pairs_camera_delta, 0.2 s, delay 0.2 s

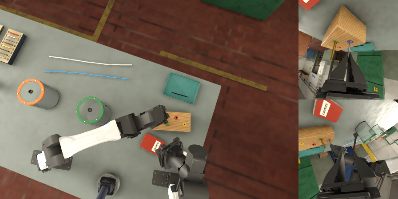R 44 198 758, -52 -42 74, -85 32 -42, 29. L 47 80 896, 62 -15 77, -43 -89 18, 5. Camera 997, 0 -19 -98

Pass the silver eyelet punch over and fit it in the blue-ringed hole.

R: grip=-1 | L: position x=+0 y=+1 z=+3 rotation rx=-0.1 ry=-0.2 rz=+0.0 grip=+19
